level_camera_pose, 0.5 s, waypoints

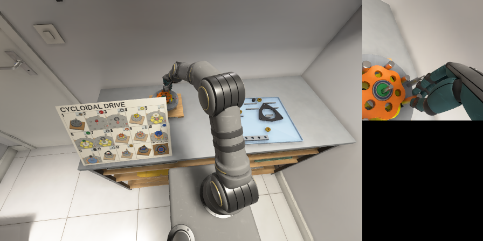R -67 566 592, 3 100 7, -58 -4 81, 4, tips 13 30 105, 20 46 105, 6 47 106. Base. Head -6 57. Camera 690, 0 83 55, 100 0 0
R483642398503600507442496581004t500500500i500500500m500500500 B500500500 E500500

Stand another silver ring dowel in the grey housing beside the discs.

R483645398503600507442496581000t500512496i499495498m499493497
